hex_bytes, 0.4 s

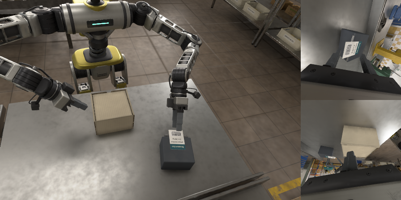R -188 584 460, 62 77 19, -51 21 84, 0. L 183 639 434, 2 70 -72, 3 -72 -70, 60. Base. Camera 745, 9 75 66, 99 -12 0

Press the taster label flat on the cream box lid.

800800800800800800FFF8068008D380080080074A800800800
